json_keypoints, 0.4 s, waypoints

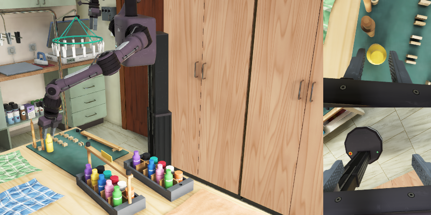R 223 -284 565, 12 6 -99, 2 -100 -6, 110. L 588 233 100, 18 -29 -94, -85 -53 0, 37. Base. Camera 636 1920 827, -35 -87 -34, -93 37 0
{"right": {"points": [208.2, -290.9, 684.2, 221.5, -218.7, 569.2, 223.6, -348.5, 561.5]}, "left": {"points": [566.3, 267.3, 213.0, 563.6, 217.5, 100.1, 612.2, 248.1, 100.1]}, "base": [0.0, 0.0, 0.000]}

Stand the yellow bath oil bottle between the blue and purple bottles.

{"right": {"points": [208.7, -291.1, 684.2, 221.9, -218.8, 569.2, 224.1, -348.6, 561.4]}, "left": {"points": [566.6, 267.5, 213.1, 572.7, 223.2, 100.2, 604.2, 243.1, 100.2]}, "base": [0.0, 0.1, 0.000]}
